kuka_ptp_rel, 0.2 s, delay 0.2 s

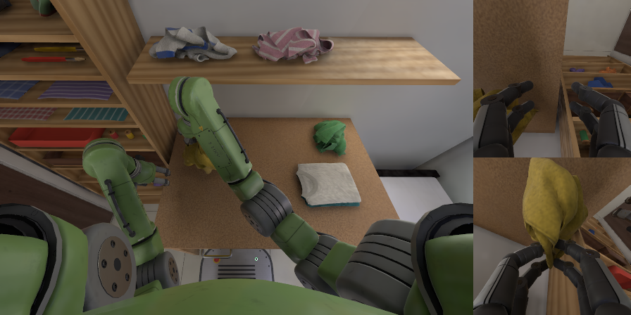R joints -42 6 70 58 120 141 38, 496 149 1059, 37 21 -91, -59 81 -5, 2, tips 18 -9 147, 18 9 147, -18 8 147, -18 -8 147. L joints 24 -44 72 102 74 -157 -42, 377 302 947, 25 0 -97, 0 100 0, 59, tips 18 38 147, 18 -38 147, -18 -38 147, -18 38 147. Torso joints 690. Base. Head 0 57. Camera 104 3 1523, 54 0 -84, 0 -100 0

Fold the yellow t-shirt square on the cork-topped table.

R: PTP_REL {A1 -0.02, A2 0.04, A3 -0.07, A4 0.00, A5 0.01, A6 -0.04, A7 0.04}
R: GRIP(0.0)
L: PTP_REL {A1 0.05, A2 0.05, A3 -0.06, A4 -0.01, A5 0.01, A6 0.02, A7 -0.05}
L: GRIP(59.6)
